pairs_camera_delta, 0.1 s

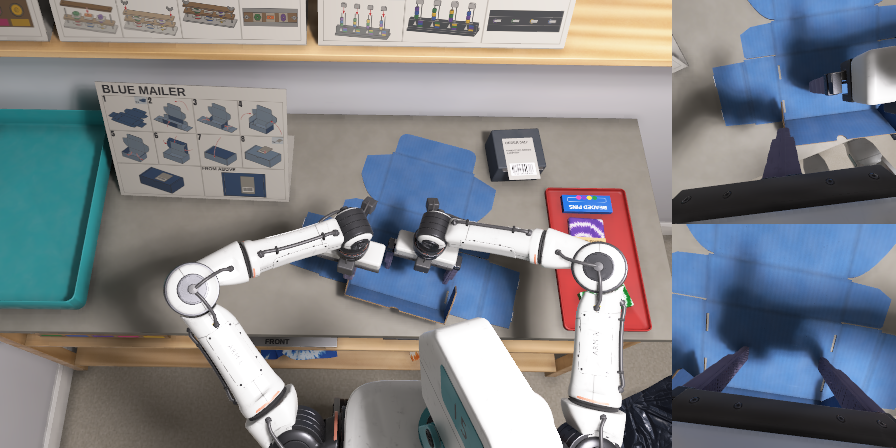R 192 110 1378, -1 38 92, 96 25 -10, 128. L 28 108 1289, -1 39 92, 96 26 -10, 0. Base. Camera 2127, 1 -39 -92

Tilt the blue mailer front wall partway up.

R: position x=+0 y=+7 z=+13 rotation rx=-0.5 ry=-0.2 rz=-0.4 grip=+1 | L: position x=+5 y=-18 z=+24 rotation rx=+0.0 ry=-0.1 rz=+0.0
